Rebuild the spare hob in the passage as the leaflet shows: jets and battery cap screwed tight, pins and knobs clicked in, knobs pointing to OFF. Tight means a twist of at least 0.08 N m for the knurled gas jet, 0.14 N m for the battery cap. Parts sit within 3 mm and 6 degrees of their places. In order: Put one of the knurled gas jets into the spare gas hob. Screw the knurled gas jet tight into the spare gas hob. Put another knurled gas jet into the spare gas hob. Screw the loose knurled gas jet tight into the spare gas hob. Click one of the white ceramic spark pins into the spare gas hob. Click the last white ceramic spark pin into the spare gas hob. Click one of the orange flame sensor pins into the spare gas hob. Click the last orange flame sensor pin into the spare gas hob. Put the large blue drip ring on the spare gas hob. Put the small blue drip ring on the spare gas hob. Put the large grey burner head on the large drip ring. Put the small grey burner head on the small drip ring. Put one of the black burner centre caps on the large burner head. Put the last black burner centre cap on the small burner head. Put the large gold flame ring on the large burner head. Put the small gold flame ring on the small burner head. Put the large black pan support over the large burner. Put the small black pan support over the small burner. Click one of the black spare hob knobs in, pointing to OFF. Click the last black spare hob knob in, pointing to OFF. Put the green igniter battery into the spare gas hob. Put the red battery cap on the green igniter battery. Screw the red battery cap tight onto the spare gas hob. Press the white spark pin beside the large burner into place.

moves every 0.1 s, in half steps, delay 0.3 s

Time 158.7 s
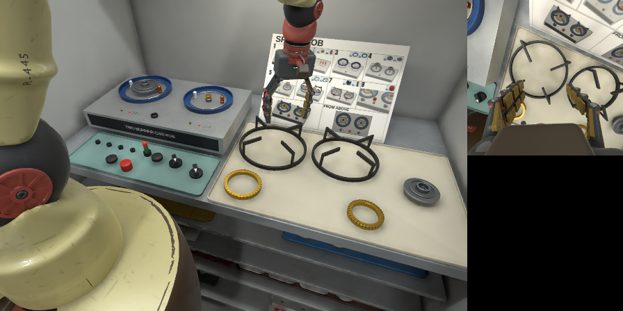C541 R539606418499600500600501509095e484471358

R615508431499506496500
R614508429500506497500
R615508431
R615510433499504498500
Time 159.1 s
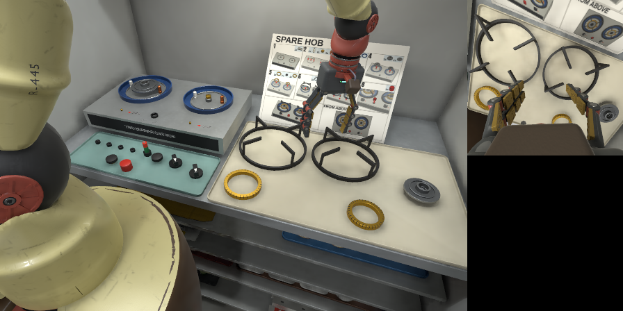C541 R567609402499600500600501504095e501479351

R615510433499506498500
R614510432500506497500
R608512434499506496500
R598518438499506496500
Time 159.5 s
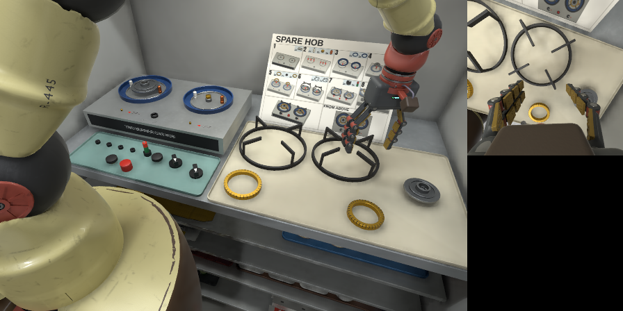C541 R592612388498600500600502501095e515489345

R576534454
R552548469500502497500
R527542483
R515526489
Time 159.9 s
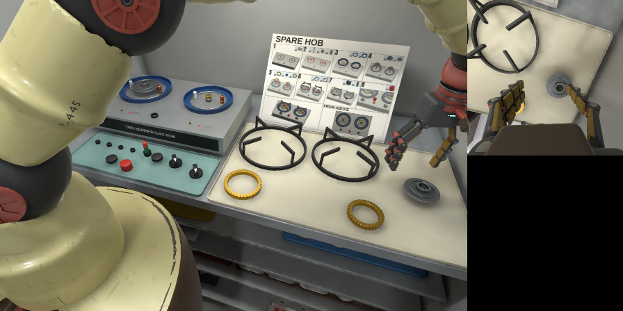C541 R612615376499600500600501497095e525499341

R506508495
hold
R497496500
hold
